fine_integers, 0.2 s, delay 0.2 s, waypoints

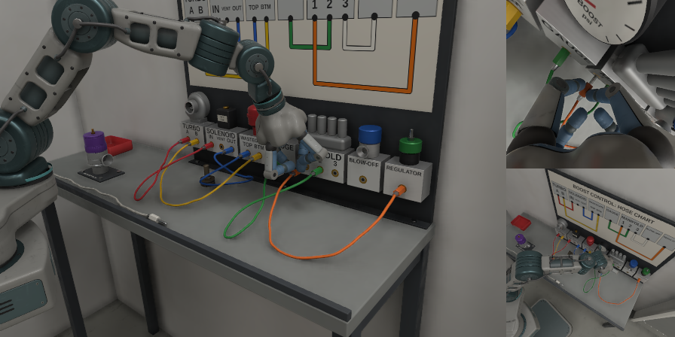R 662 -159 95, 41 -5 -91, 9 -99 10, 27, tips 0 -25 162, 1 0 152, 0 20 124, -21 0 124. Base. Camera 61 -771 431, 57 74 -36, 78 -63 -5
66219,-15906,9488,29937,1706,6415,2682,0,-2547,16161,148,0,15171,0,2035,12398,-2068,0,12440,0,0,0

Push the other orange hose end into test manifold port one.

67053,-15677,9632,29585,1876,8726,1286,0,-1543,15798,138,0,15175,0,2117,12470,-2047,0,12395,-5,0,-2
